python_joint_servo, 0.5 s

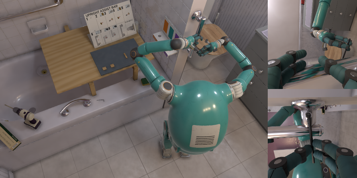R joints 75 63 -25 100 -28 74 -68, 437 -77 1014, -40 91 -9, 5 -7 -100, 0, tips 0 -8 145, 12 7 146, -12 8 146. L joints 118 63 -25 131 -93 72 -134, 396 -16 1185, 46 -80 -39, -19 34 -92, 22, tips 0 20 145, 12 -19 147, -12 -19 147. Torso joints 339. Base. Camera -680 500 2329, 52 -4 -85, -5 -100 2
right.servo_j([1.301, 1.096, -0.438, 1.746, -0.482, 1.292, -1.178])
right.gripper.move(0.000)
right.move_thumb(0.000, -0.008, 0.145)
right.move_index(0.012, 0.007, 0.146)
right.move_middle(-0.012, 0.008, 0.146)
left.servo_j([2.062, 1.106, -0.431, 2.291, -1.626, 1.262, -2.344])
left.gripper.move(0.022)
left.move_thumb(0.000, 0.020, 0.145)
left.move_index(0.012, -0.019, 0.147)
left.move_middle(-0.012, -0.019, 0.147)
torso.move(0.339)
base.move(0.000, 0.000, 0.000)

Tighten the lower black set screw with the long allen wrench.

right.servo_j([1.332, 1.110, -0.469, 1.733, -0.443, 1.293, -1.046])
right.move_thumb(0.000, 0.020, 0.128)
right.move_index(0.012, -0.019, 0.131)
right.move_middle(-0.012, -0.015, 0.134)
left.servo_j([2.060, 1.106, -0.430, 2.289, -1.625, 1.262, -2.345])
left.move_middle(-0.012, -0.020, 0.147)
